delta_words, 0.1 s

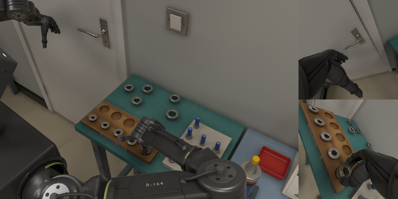R -14 801 543, -1 99 -10, 11 11 99, 33, tips 13 14 104, 20 61 105, 5 60 106, -8 34 48, -18 34 44. L -374 580 879, 0 100 -1, -25 -1 -97, 81, tips 13 10 103, 18 -89 104, 3 -90 105, -11 -90 102, -24 -88 86. Base. Camera 846, 0 72 69, 100 0 0

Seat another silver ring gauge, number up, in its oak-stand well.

R down 8 away 1 tipaway 0 close 14t501515497i499491498m500491497r500500500l500500500 L right 0 B500500500
